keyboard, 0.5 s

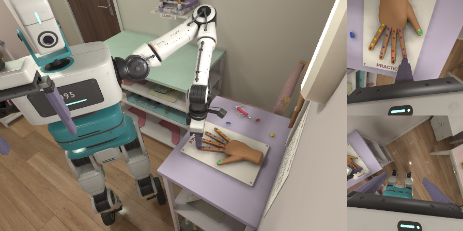R -321 317 290, 0 100 0, -95 0 -33, 128. L 47 689 546, 0 100 0, -22 0 -98, 0. Base. Camera 739, -6 69 72, 100 9 0

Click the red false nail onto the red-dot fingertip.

L> d79 r40 w42 e36 z23
